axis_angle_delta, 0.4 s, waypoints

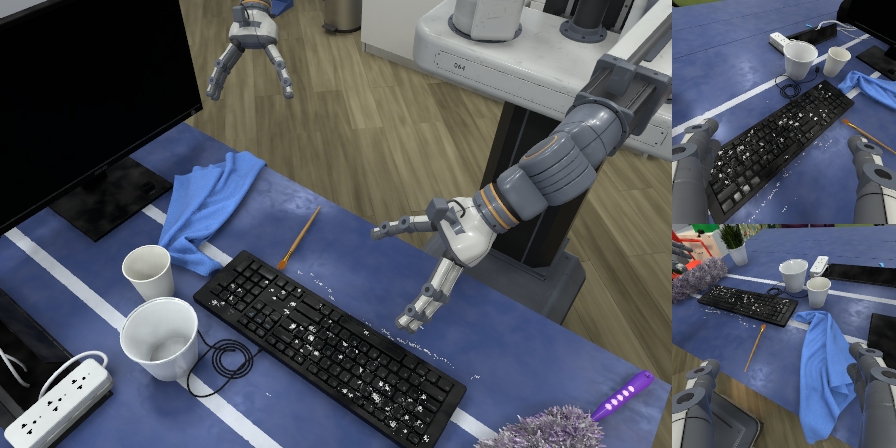R 461 -443 969, 65 42 -63, 47 -87 -10, 126, tips 0 -75 146, 12 74 147, -12 74 147. L 650 3 954, 53 -51 -68, -65 -76 5, 126, tips 0 75 145, 12 -74 147, -12 -74 147. Camera 1035 192 1516, -54 -41 -74, -60 80 0

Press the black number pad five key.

right position: 9.8 11.6 -3.8; rotation: 0.85 -0.05 -0.53 5.0; thumb: 0.0 0.0 0.0
left position: 0.0 0.0 0.0; rotation: -0.81 -0.51 -0.29 0.1
